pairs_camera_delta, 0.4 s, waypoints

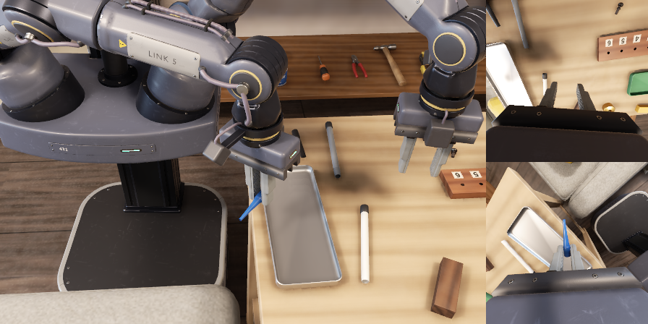R 29 50 772, 5 75 66, -82 -35 46, 13. L 278 6 775, -1 72 69, 99 12 -12, 38. Camera 647, 1 -72 -69

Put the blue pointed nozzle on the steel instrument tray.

R: position x=+57 y=+1 z=+56 rotation rx=-1.1 ry=-1.8 rz=-3.8 grip=-13 | L: position x=+0 y=+0 z=+0 rotation rx=+0.0 ry=+0.3 rz=-0.1
